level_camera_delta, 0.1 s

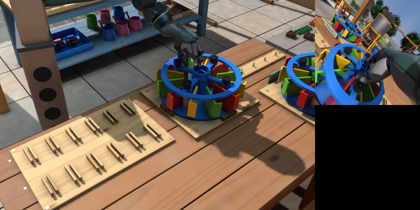R 104 563 891, 22 96 -15, 78 -26 -56, 25, tips 25 20 124, 15 78 126, 6 43 74. Base. Camera 680, 0 64 77, 100 0 0

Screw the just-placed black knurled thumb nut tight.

R486501494500502500501t489499500i500500500m500500499 B500500499
